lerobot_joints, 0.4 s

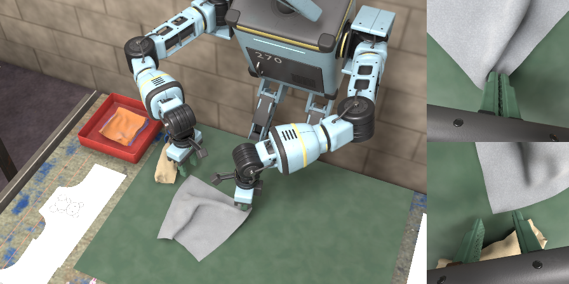R joints 115 26 -87 83 89 -90 -24, 570 -120 908, -1 5 -100, 99 -15 -2, 40. L joints 122 15 -102 66 100 -81 -25, 613 86 892, -1 -3 -100, -96 -26 2, 2. Torso joints 393. Base. Camera 1403 425 2158, -58 -31 -75, -44 90 -3
{"right_j1.pos": 115.1, "right_j2.pos": 25.9, "right_j3.pos": -87.0, "right_j4.pos": 83.0, "right_j5.pos": 89.1, "right_j6.pos": -89.5, "right_j7.pos": -24.3, "right_grip.pos": 36, "left_j1.pos": 121.9, "left_j2.pos": 14.5, "left_j3.pos": -101.9, "left_j4.pos": 65.6, "left_j5.pos": 99.6, "left_j6.pos": -80.5, "left_j7.pos": -25.0, "left_grip.pos": 2, "t1.pos": 392.6, "forward.pos": 0.0, "left.pos": 0.0, "turn_left.pos": 0.0}

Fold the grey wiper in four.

{"right_j1.pos": 115.0, "right_j2.pos": 25.8, "right_j3.pos": -87.0, "right_j4.pos": 82.7, "right_j5.pos": 88.7, "right_j6.pos": -89.2, "right_j7.pos": -24.4, "right_grip.pos": 36, "left_j1.pos": 121.8, "left_j2.pos": 14.5, "left_j3.pos": -101.9, "left_j4.pos": 65.6, "left_j5.pos": 99.6, "left_j6.pos": -80.5, "left_j7.pos": -25.0, "left_grip.pos": 4, "t1.pos": 392.7, "forward.pos": 0.0, "left.pos": 0.0, "turn_left.pos": 0.0}
